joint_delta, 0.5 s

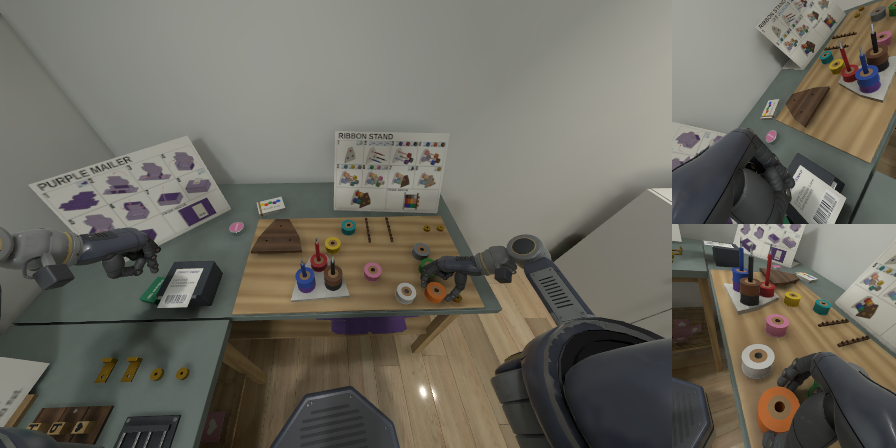R joints 94 53 -87 83 96 -81 -48, 365 -346 37, -26 31 -91, 77 64 0, 54, tips 15 13 124, 24 81 125, 6 82 126, -10 40 66, -21 39 60. L joints 78 57 -53 103 77 -95 -26, 433 349 211, 0 0 -100, -82 57 -1, 0, tips 21 -44 80, 18 -48 124, 6 -44 75, -10 -40 66, -23 -38 59. Torso joints 580. Base. Camera 111 -12 641, 67 -10 -73, -15 -99 0

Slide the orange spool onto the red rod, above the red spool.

R498514516522509488527481t500506500i500497500m500494500r500500500l500500500 Lt500500500i500500500m500500500r500500500l500500500 B500500500
